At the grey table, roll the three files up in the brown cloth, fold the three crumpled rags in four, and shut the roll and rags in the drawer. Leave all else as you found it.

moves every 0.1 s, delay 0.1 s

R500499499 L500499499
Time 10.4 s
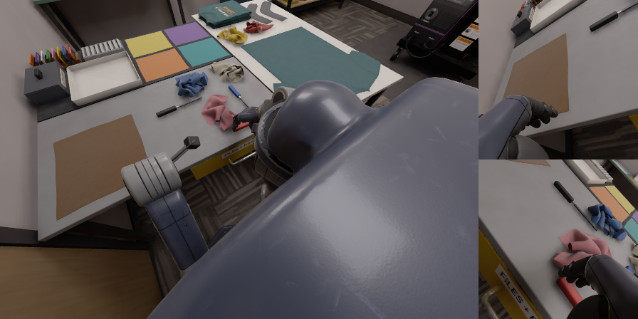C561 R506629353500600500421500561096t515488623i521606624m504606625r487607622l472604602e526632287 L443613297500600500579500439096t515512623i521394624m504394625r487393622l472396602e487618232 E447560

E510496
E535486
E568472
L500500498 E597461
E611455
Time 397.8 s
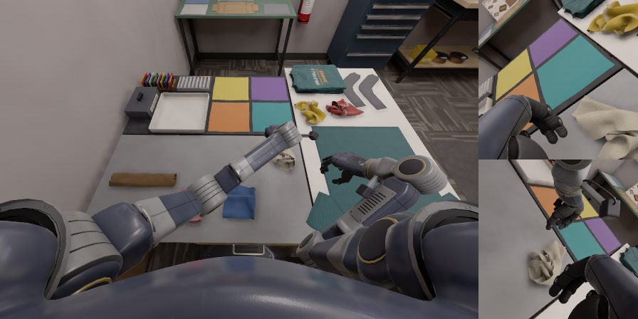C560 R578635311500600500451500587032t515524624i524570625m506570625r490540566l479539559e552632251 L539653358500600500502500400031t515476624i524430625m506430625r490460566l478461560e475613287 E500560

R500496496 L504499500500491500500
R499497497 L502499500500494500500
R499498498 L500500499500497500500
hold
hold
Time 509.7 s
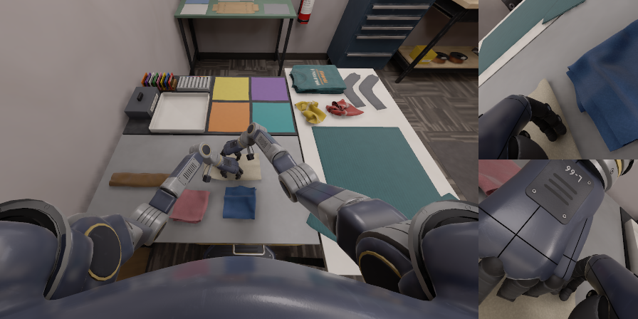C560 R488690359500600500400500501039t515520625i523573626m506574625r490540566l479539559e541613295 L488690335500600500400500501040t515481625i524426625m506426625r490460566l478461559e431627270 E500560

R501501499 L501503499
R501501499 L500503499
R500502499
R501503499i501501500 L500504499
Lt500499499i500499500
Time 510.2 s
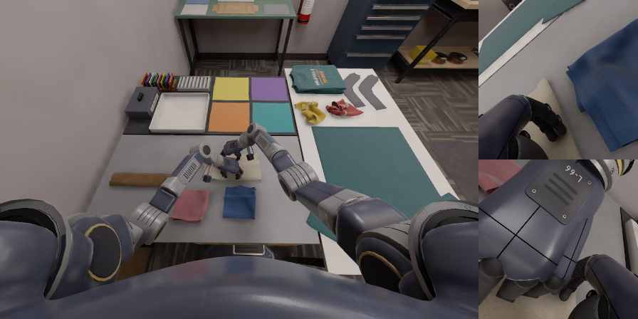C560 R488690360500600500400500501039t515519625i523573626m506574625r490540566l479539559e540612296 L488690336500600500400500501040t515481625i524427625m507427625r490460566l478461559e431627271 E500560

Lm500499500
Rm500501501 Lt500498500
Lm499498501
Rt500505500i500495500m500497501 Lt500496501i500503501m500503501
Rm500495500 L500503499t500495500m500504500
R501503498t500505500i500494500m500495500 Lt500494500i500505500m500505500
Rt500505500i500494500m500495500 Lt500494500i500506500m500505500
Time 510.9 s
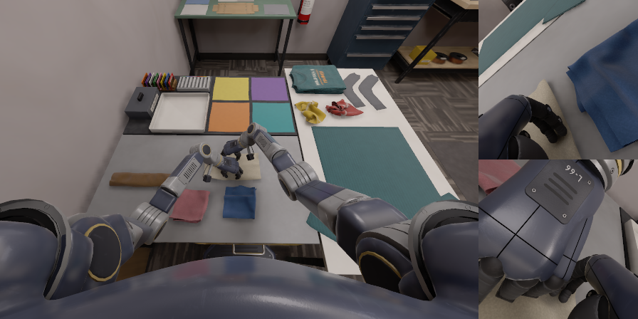C560 R488690360500600500400500501033t515523625i524570626m506570625r490540566l479539559e540612297 L488690336500600500400500501034t515478625i524428626m506429625r490460566l478461559e431627271 E500560

Rt500505500i500494500m500495500 L499503499t500495500i500506500m500505500
Rt500505500i500494500m500495500 Lt500495500i500506500m500505500
Rt500505500i500494500m500495500 Lt500494500i500507500m500505500
Rt500506500i500494500m500495500 Lt500494500i500506500m500505500
Rt500506500i500493500m500495500 L499504498t501494500i500506500m500505500
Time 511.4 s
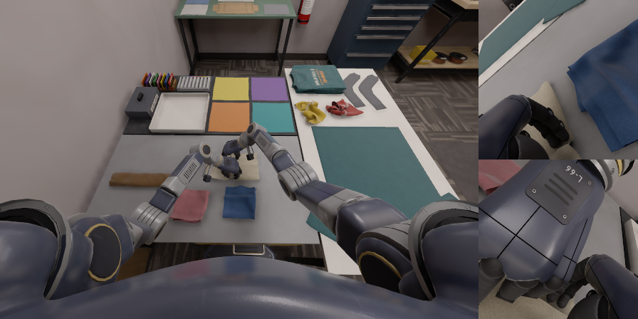C560 R488690360500600500400500501018t515528625i524561626m506562625r490540566l479539559e540612296 L488690336500600500400500501019t514471625i524437626m506437625r490460566l478461559e431627271 E500560

R501504498t500506499i499493499m500495500 Lt501494500i500507500m500505500
Rt500506499i499493499m500495500 Lt501494500i500506500m500505500
R501503498t500505500i500494500m500495500 L500504498t500493499i500507499m500505500
Rt500505500i500494500m500495500 Lt500492499i500508499m500505500
Rt500501500i500493499m500495500 Lt500497499m500506500
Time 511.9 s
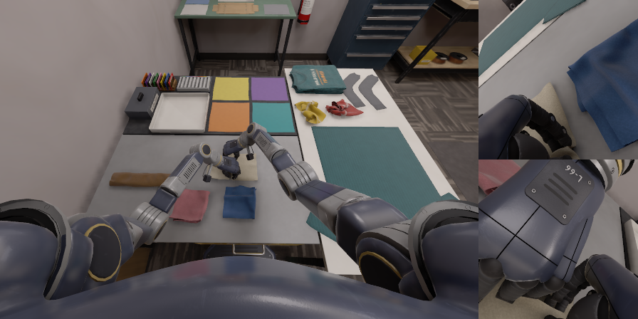C560 R488690360500600500400500501006t516533625i524553626m507555626r490540566l479539559e540612297 L488690336500600500400500500005t515465625i524446626m506444626r490460566l478461559e431627271 E500560

Rm500494499 Li499506498m500506499
R502504497m500493499 Li499502499m500506499
Rt500514496i498495498m499495497r500500499 Lt501493498i499503499m500502499
Rt501525492i496491496m498492495r500500497l500500497 Lt502483495i498508498m499506497r500500498l501500498
Rt502532487i495488494m498489493l501500497 L499504498t503474490i496512495m499510494r500500497
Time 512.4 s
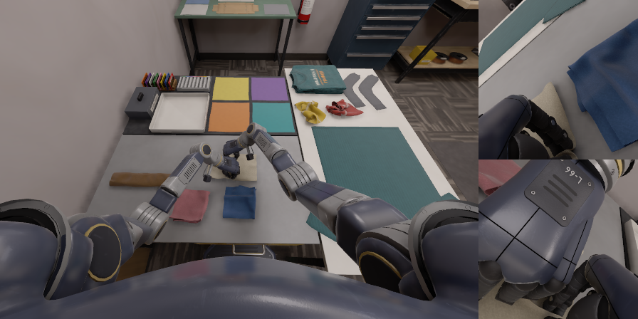C560 R488690360500600500400500501001t516532625i524548625m506549625r490540566l479539559e540612296 L488690336500600501400500501001t515465625i524449626m507449625r490460566l479461559e431627271 E500560

Rr500500497 Lt503471488i495513494m498512493r500500497l501500497
R501503499r500500497l501501498 Li496513494r500500497
Rr500500497l501500498 Lr500500497l501500497
Rr500500497l500500498 Lr500500497
Rr500500497l500500498 L500504498r500500497l500500498
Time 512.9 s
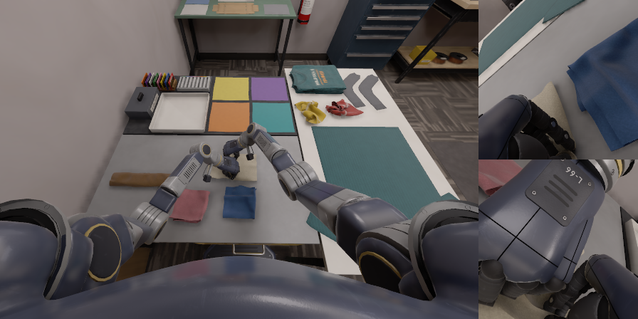C560 R488690360500600500400500501000t515534625i524547625m505549624r490540561l479540555e540612297 L488690336500600500400500501000t514464625i527451625m502450624r490460561l479461555e431627271 E500560

R501502498l500500498 Li493512495r500499497l500500498
Rr500501498l500501498 Ll500499498
hold
Rr500501499l500501499 L500503498r499499499l500499499
Rr499501499l500501499 Lr499499499l500499499
hold
Rr500501499 Lr500499499l500499499
Rr500501499
Rr500502499 Lr500498499
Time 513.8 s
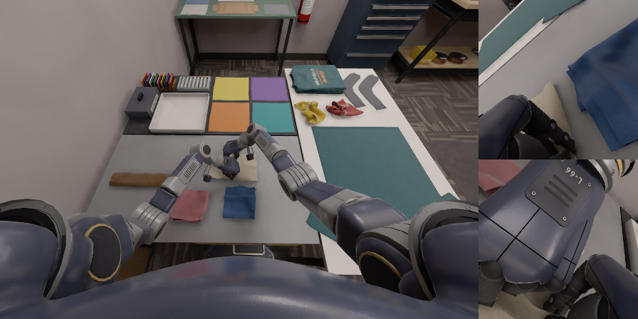C560 R488690360500600500400500501000t515534625i524547625m505549624r490542556l478542551e540612296 L488690336500600500400500501000t514464625i527451625m502450624r490458556l478459551e431627271 E500560

L499504498
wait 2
R501501499 L500502498
R502499498 L500500498
R502496498 L500497498
R501492498 L500493498
R500488498 L500489498
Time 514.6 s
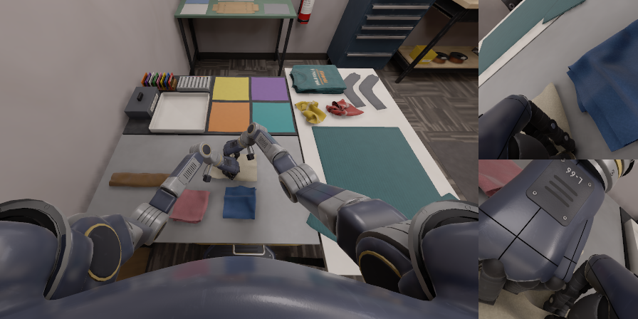C560 R489689359500600500400500501000t515534625i524547624m505549624r490543556l478542551e541613295 L488689335500600500400500501000t514464625i527451625m502450624r490457556l478458551e431627270 E500560

R500487498 L500487498
R501487499 L500487499
R501487500 L500487499
R501486499 L500486499
R500486499 L500486499
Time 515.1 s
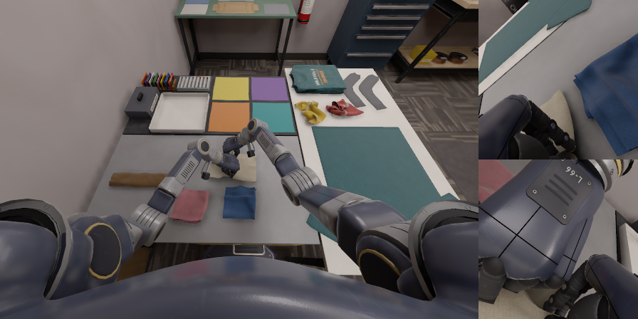C560 R489682359500600500400500501000t515534625i524547624m505549624r490543556l478542551e543615293 L488682335500600500400500501000t514464625i527451625m502450624r490457556l478458551e430628269 E500560

R500485499 L500485499
R501484499 L501484499
R501482498 L501483498
R501481499 L501481498
R501481499 L501480498
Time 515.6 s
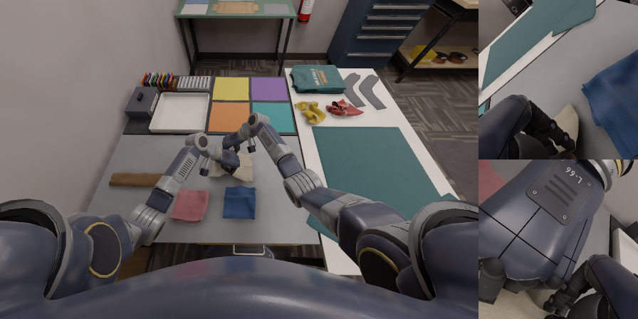C560 R489673359500600500400500501000t515534625i524547624m505549624r490543556l478542551e545616292 L488674335500600500400500501000t514464625i527451625m502450624r490457556l478458551e430627269 E500560

R501480498 L501481499
R501480498 L501481499
R501481499 L501480499
R501481499 L501480499
R501480499 L501481498
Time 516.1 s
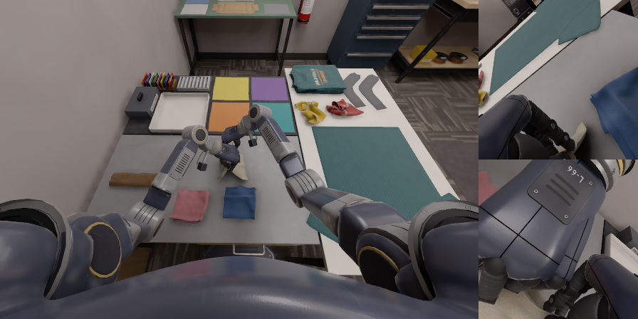C560 R489663359500600500400500501000t515534625i524547624m505549624r490543556l478542551e546616292 L489663335500600500400500501000t514464625i527451625m502450624r490457556l478458551e429627271 E500560

R503481498 L503482498
R506482497 L506482497
R510483497 L510484496
R514484497 L513485496
R517486496 L516486496
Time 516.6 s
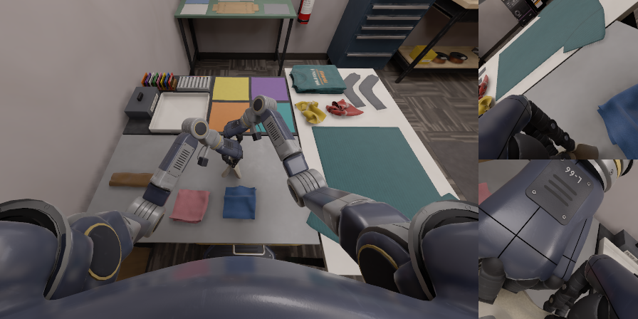C560 R492653358500600500400500501000t515534625i524547624m505549624r490543556l478542551e547616292 L492653334500600500400500501000t514464625i527451625m502450624r490457556l478458551e429625274 E500560

R519487495 L518486495e500495512
R520488494 L520488494
R519489493 L520489494
R519492492 L520492492
R521495491 L520495491
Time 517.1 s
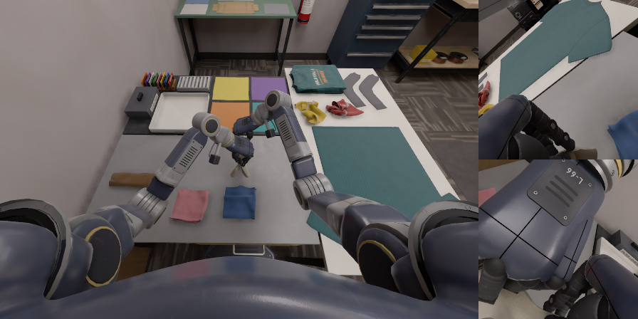C560 R503646355500600500400500501000t515534625i524547624m505549624r490543556l478542551e552618290 L502646331499600500400499501000t514464625i527451625m502450624r490457556l478458551e430623280 E500560

R521498490 L520497489
R521499489 L520499489
R521499489 L521500488
R521499489 L521500488
R520500489 L521499489
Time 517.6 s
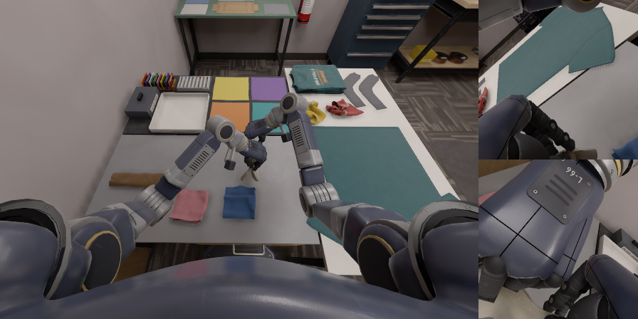C560 R514645350500600500400500501000t515534625i524547624m505549624r490543556l478542551e556621285 L514646326499600500400499501000t514464625i527451625m502450624r490457556l478458551e434623282 E500560

R521500489 L521499489
R521500489 L520500488
R520499488 L520500488
R520499488 L521500488
R520500489 L520499489
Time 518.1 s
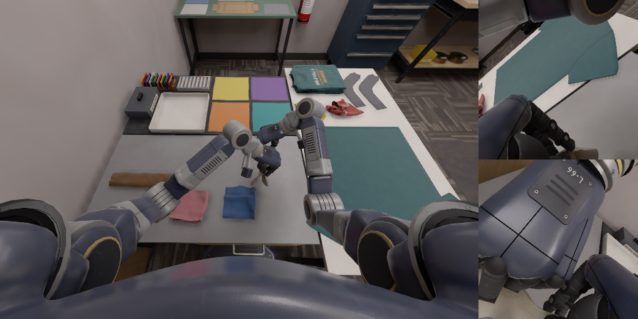C560 R526645344500600500400500501000t515534625i524547624m505549624r490543556l478542551e559624279 L525646320499600500400499501000t514464625i527451625m502450624r490457556l478458551e439622284 E500560

R518500490 L518499490
R516499492 L515499491
R511499494 L510500493
R506500495 L506500495
hold
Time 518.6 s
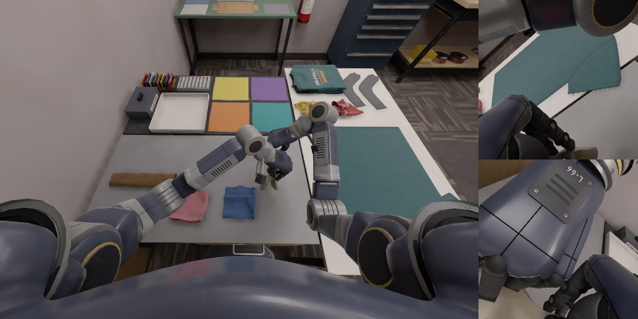C560 R534645340500600500400500501000t515534625i524547624m505549624r490543556l478542551e560626275 L534646316499600500400499501000t514464625i527451625m502450624r490457556l478458551e443621287 E500560

R500499499
hold
hold
hold
hold
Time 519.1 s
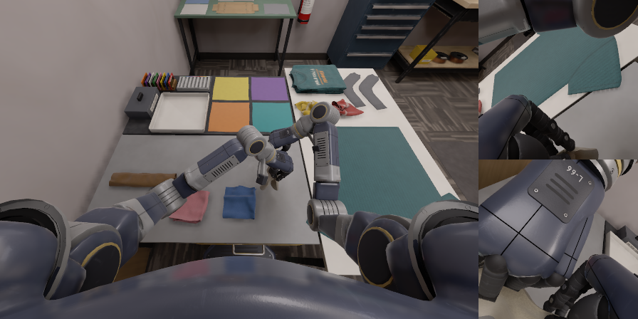C560 R535645339500600500400500501000t515534625i524547624m505549624r490543556l478542551e561626274 L534646315500600500400500501000t514464625i527451625m502450624r490457556l478458551e444621287 E500560

R498499499
hold
hold
hold
hold
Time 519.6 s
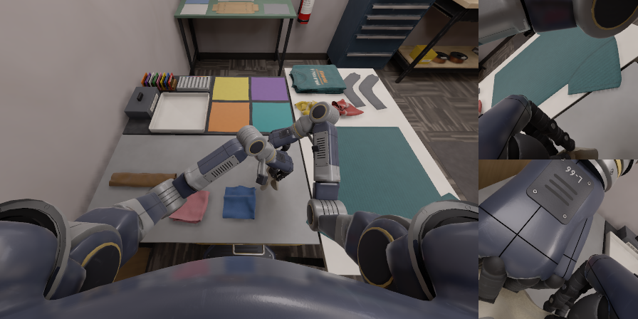C560 R535645339500600500400500501000t515534625i524547624m505549624r490543556l478542551e560626274 L534646315500600500400500501000t514464625i527451625m502450624r490457556l478458551e444621287 E500560

hold
hold
R499500498500500501500 L500500497500500501500
R500501495500500503500 L501501495500500502500
R501502491500500505500 L501502491500500505500
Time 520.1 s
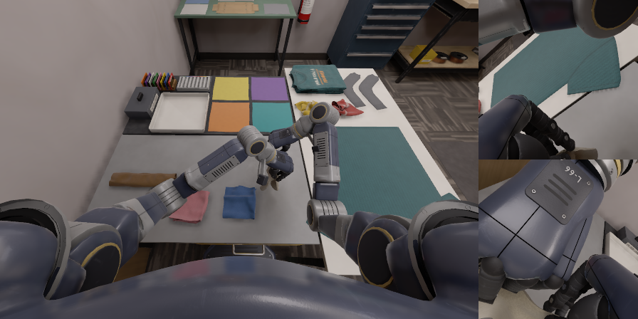C560 R534646339499600500400499501000t515534625i524547624m505549624r490543556l478542551e560626274 L534646315499600500400499501000t514464625i527451625m502450624r490457556l478458551e444621287 E500560

R502503487500500507500 L502503487500500507500
R503504484500500509500t503530488 L502504484500500509500
R503505482500500510500 L502505482500500510500
R502506482500500510500 L503505482500500510500
R502506482500499510500 L503505482500500510500
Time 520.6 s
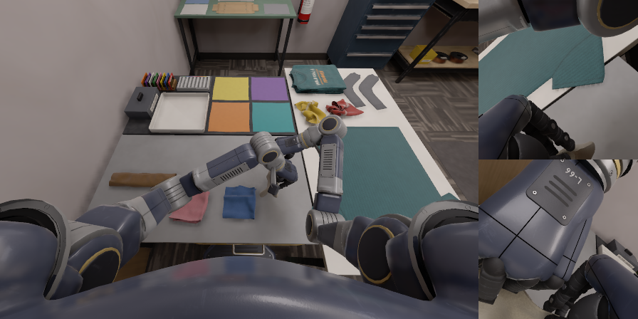C560 R535648331483598500402483501000t515534625i524547624m505549624r490543556l478542551e559629267 L535648307483599500401483501000t514464625i527451625m502450624r490457556l478458551e448619289 E500560

R502506482500499510500 L502506482500500511500e513492509
R502506482500500511500 L502506481500500511500
R502506482500500511500 L503505482500500510500
R503506482500500510500 L503505482500500510500
R502505484500500509500 L502505484500500509500
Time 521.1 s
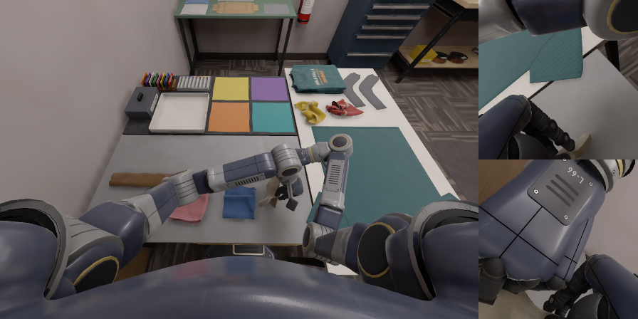C560 R536651322463593500407463500000t515534625i524547624m505549624r490543556l478542551e556631257 L536652298463593500407463501000t514464625i527451625m502450624r490457556l478458551e456616293 E500560

R501504487500500508500 L501505486500500508500
R501503491500500505500 L500503489500500505500
R500502494499500503500 L500501493500500503500
R499501497
R499500498 L499500498
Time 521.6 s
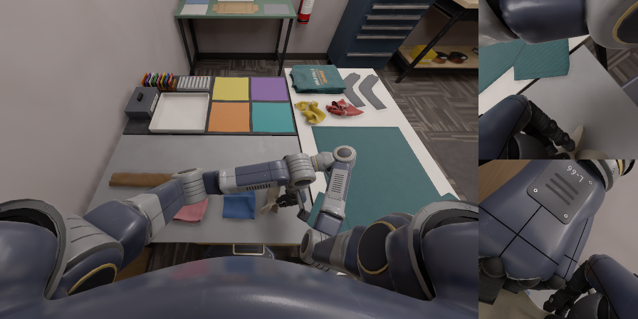C560 R536653317453588500412453501000t515534625i524547624m505549624r490543556l478542551e554632252 L536653293453588500412453501000t513463624i527452625m502450624r490457556l478458551e462613294 E500560

hold
hold
hold
hold
hold
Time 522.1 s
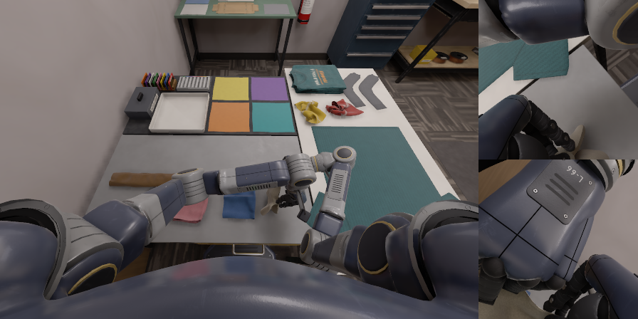C560 R536653316453588500412453501000t515534625i524547624m505549624r490543556l478542551e554632252 L536653292453588500412453501000t513463624i527452625m502450624r490457556l478458551e462613294 E500560

L498500499
hold
hold
L499499499
hold
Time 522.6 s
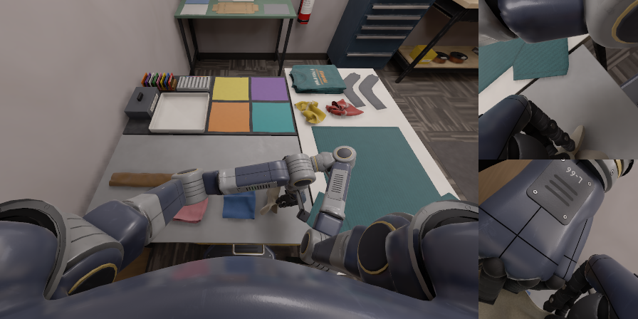C560 R536653316453588500412453501000t515534625i524547624m505549624r490543556l478542551e554632252 L536654292453588500412453501000t513463624i527452625m502450624r490457556l478458551e462614293 E500560

hold
hold
hold
R498503499 L498503499
R497507499501500500500 L497506499
R498507499 L498506498
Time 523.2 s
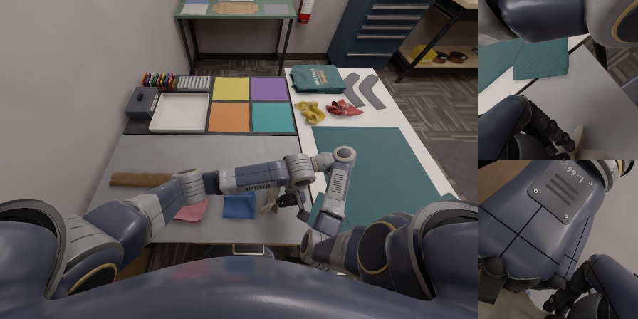C560 R536654316453588500412453501000t515534625i524547624m505549624r490543556l478542551e553632252 L536654293453588500412453501000t513463624i527452625m502450624r490457556l478458551e462614293 E500560

R501505500 L501506498
R515508500 L515508499
R529511500500500499500e515498507 L529511499
R535513500e525497506 L536513499500500499500
R537516499500500498500e527496505 L537516499501500498500
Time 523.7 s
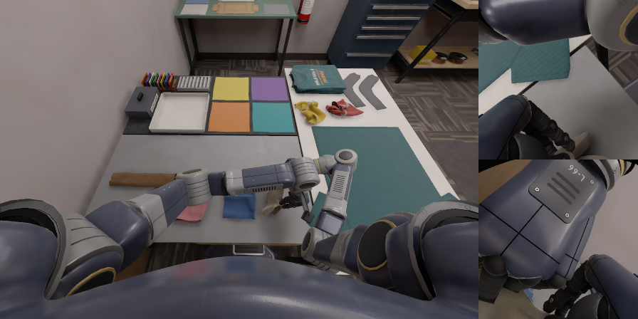C560 R543659317453588500412453501000t515534625i524547625m505549624r490543556l478542551e557632253 L542659292453588500412453501000t513463624i527452625m502450624r490457556l478458551e468612293 E500560

R538527499500500497500e525495507 L538527499501500496500
R538540499500500496500 L538539498500500495500
R530542499500500495500 L531542499500500495500
R521536500501500494500 L522537499501500494500
R513527500501500494500 L513528499501499493500
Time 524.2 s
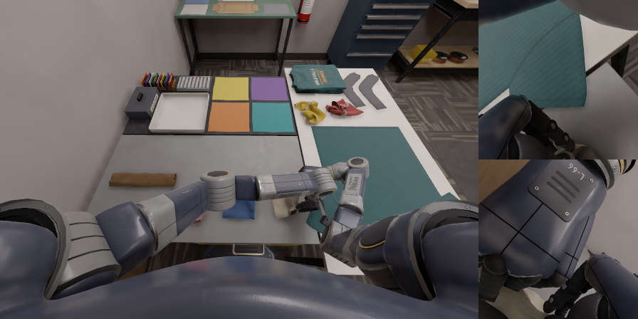C560 R562676316458591500409458501000t515534625i524547625m505549624r490543556l478542551e568629257 L562676292457590500410457501000t513463624i527452625m502450624r490457556l478458551e484606287 E500560

R507519499500500495500 L507520499500499494500
R503512500500499496500 L503513499500500495500
R501507500501500497500 L502508499
R500503499501500498500 L500504499500500498500
R500501499500500499500
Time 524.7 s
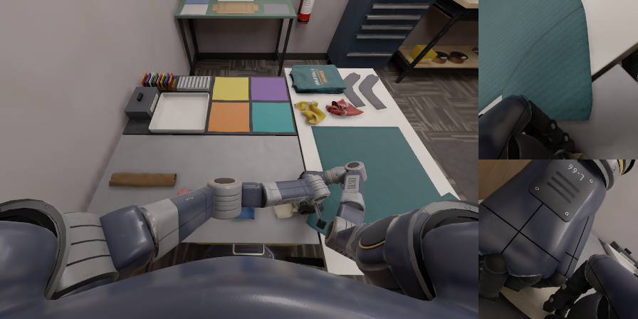C560 R567687316465594500406465501000t515534625i524547625m505549624r490543556l478542551e571628259 L567687292465594500406465501000t513463624i527452625m502450624r490457556l478458551e487607283 E500560

L499500499
hold
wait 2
R500498499t502523492i498495498m500496497r500499502l500500501 L500499498t504480492i495506497m504507496r500501502l500500501
R501498499t501507497i500508501m501507500r500496504l501497503 L501499498t503496498i498495500m504495500r500504504l501501503
R501498499t500495499i501516502m501516501r500498508l501498505 L502499498t502509500i499486501m503486501r500502508l501502507
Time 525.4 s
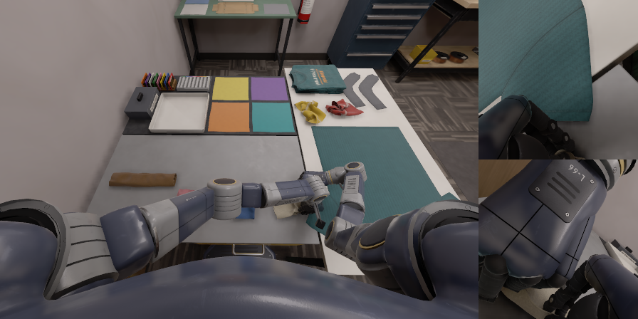C560 R568687316466594500406466501000t515534625i524548625m505549624r490543556l478542551e571628259 L567687292466594500406466501000t513462624i526451625m503449625r490457556l478458551e487607283 E500560

R502498499t500492499i501518500m501516501r500499505l500499504 L502499498t500513500i498488499m501485500r500501505l500501504
R502498499t500490501i500515499m500511501r500500503l500500503 L502498499t500513501i498486499m501488500r500500503l500501502
R502497499t500495501i500507499r500500502 L502497500t500505500i499493499m501496500r500500502l500500502
R501496499t500499500m500501500r500500502l500500502 L502495500i500497500r500500502
R501493499i500499500r500500502 L501492499t500499500m500501500r500500502
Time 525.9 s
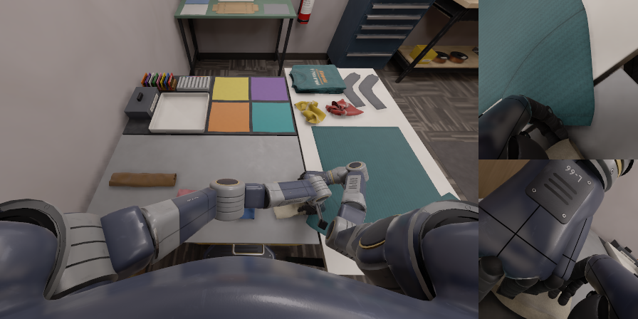C560 R569686316465594500406465501026t515526624i524568626m506567625r490540564l478539557e572628260 L569687292466594500406466501027t515474624i523433625m507432625r490460564l478461557e489606282 E500560

R502489499m500499500l500500502 L501489499l500500501
R502488499r500500501 L501488499r500500501
R501488499l501500501 L500488499i500501500
R501487501500500498500 L497487500501498498500
R501486503500501496500 L493486500501496496500
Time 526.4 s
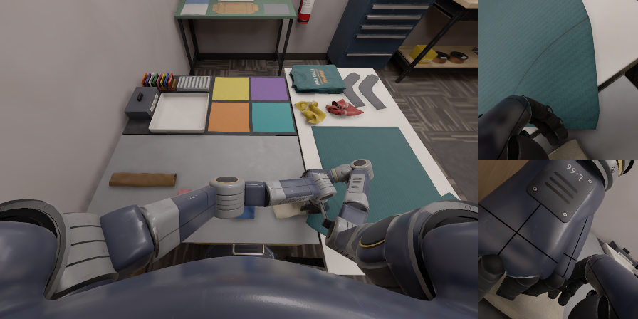C560 R570681316466594500406466501025t515527624i524567626m506567625r490540566l478539559e572628259 L570681292466594500406466501025t515473624i524433625m507433625r490460566l478460559e489605284 E500560

R500484506500502494500 L487485500501494494500e471513511
R500483508500502491500 L482484500501492492500e464517509
R500483509499502490500 L481484499502490490500e462520503
R500483509499503490500 L481484499502490490500
R501483509500503490500 L481484499501490491500
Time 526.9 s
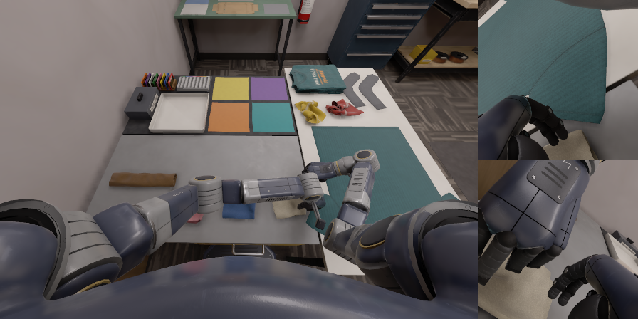C560 R572673320479598501402479504025t515527624i524567626m506567625r490540566l479539560e570628258 L564673292479598499403479487025t515473624i524434625m507433625r490460566l478460559e471614288 E500560

R501483510500502490500 L481484499501490491500
R501484510500502491500 L481484500502491491500
R500485510500502492500 L479485500502491492500
R500487510500502494500 L474488499501490494500
R499490510500501496500 L469491499501490497500
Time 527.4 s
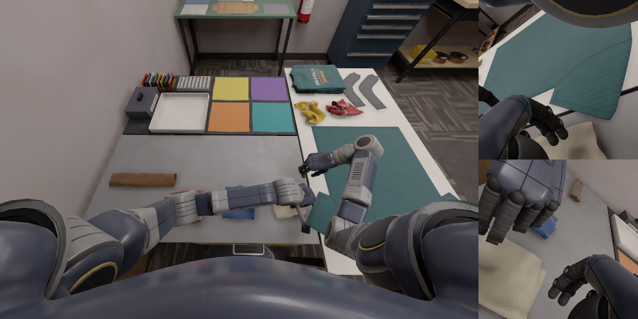C560 R574664326497600500400497508025t515527624i524567626m506567625r490540566l479539560e571628260 L554664293497600499405497469025t515473624i524434625m507433625r490460566l478460559e454624279 E500560

R499493511 L465493500501489499500
R499494511 L463494500500489500500
R499494512 L462495500500490501500
R499494511 L462496500500490501500
R499493511 L462496500500490501500
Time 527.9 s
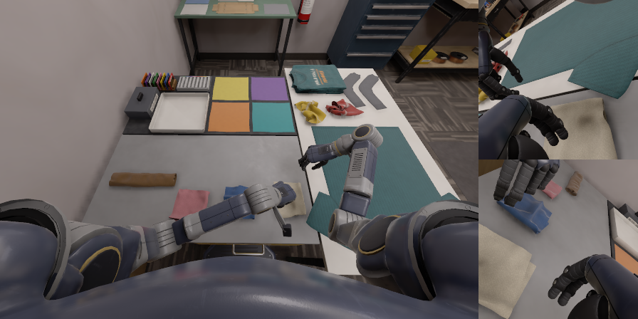C560 R574661333500600500400500509025t515527624i524567626m506567625r490540566l479539560e574625266 L536660293501600500414501450025t515473624i524434625m507433625r490460566l478460559e441632257 E500560

R499494511 L462496500500490501500
R500494511 L462496500500490501500
R499494512 L462496499500490501500
R499494512 L461495499500489501500
R499494511 L462496500500490502500
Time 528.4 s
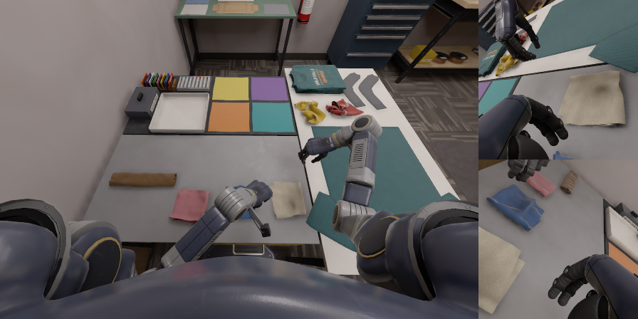C560 R574658340500600500400500509025t515527624i524567626m506567625r490540566l479539560e577622272 L515657294501600500426501433025t515473624i524434625m507433625r490460566l478460559e441629226 E500560

R499495508 L470497500500492501500
R500496506 L479498499500494501500
R499498503 L488499499
hold
hold
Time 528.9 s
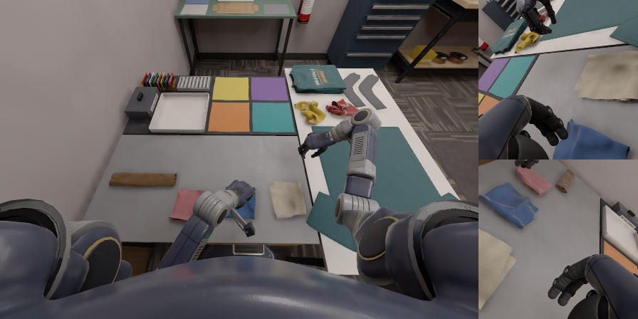C560 R574656344500600500400500509025t515527624i524567626m506567625r490540566l479539560e579620276 L501656295500600500435500424025t515473624i524434625m507433625r490460566l478460559e443624213 E500560

hold
hold
hold
B495501496
B487504489
B478508480
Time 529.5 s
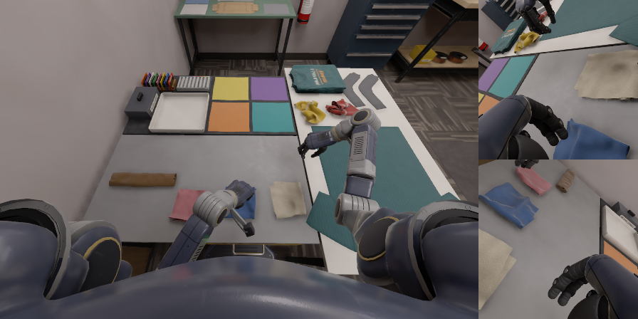C560 R574656344500600500400500509025t515527624i524567626m506567625r490540566l479539560e579620275 L501656294500600500435499424025t515473624i524434625m507433625r490460566l478460559e443624212 E500560

B470511473
B462513466
B455515460
B449518454
B444520450
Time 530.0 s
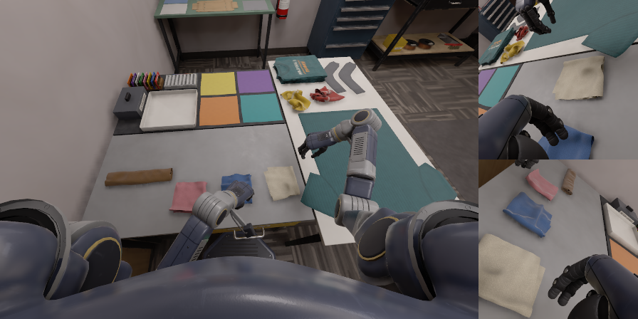C560 R574655344500600500400500509025t515527624i524567626m506567625r490540566l479539560e578620275 L501656294500600500435500424025t515473624i524434625m507433625r490460566l478460559e442624212 E500560

B441522447
B438523444
L498499499 B437523443
R499499499 B437523444
B439523445
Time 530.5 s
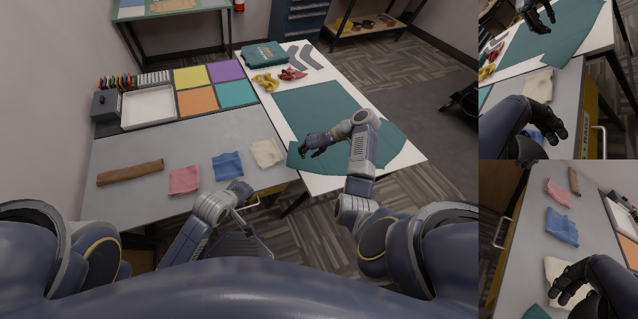C560 R574655344500600500400500509025t515527624i524567626m506567625r490540566l479539560e578620276 L501656294500600500435500424025t515473624i524434625m507433625r490460566l478460559e442624213 E500560

B442521447
B446519450
B450518455
B456516461
B463513467
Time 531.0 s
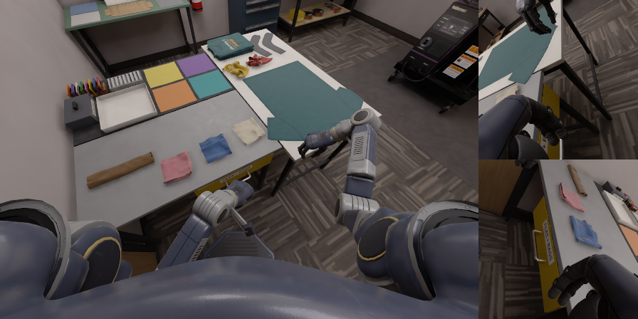C560 R574655345500600501400500509025t515527624i524567626m506567625r490540566l479539560e578620276 L501656295500600500435500424025t515473624i524434625m507433625r490460566l478460559e442625214 E500560

B471510474
B480507482
B489503490
hold
hold
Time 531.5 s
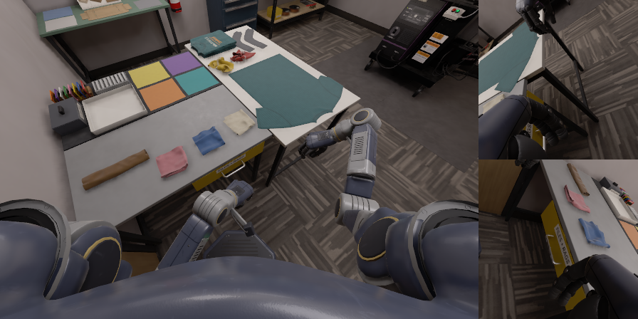C560 R574655345500600501400500509025t515527624i524567626m506567625r490540566l479539560e579620277 L501656295500600500435500424025t515473624i524434625m507433625r490460566l478460559e443625215 E500560

hold
hold
hold
hold
R499502499 L499502499
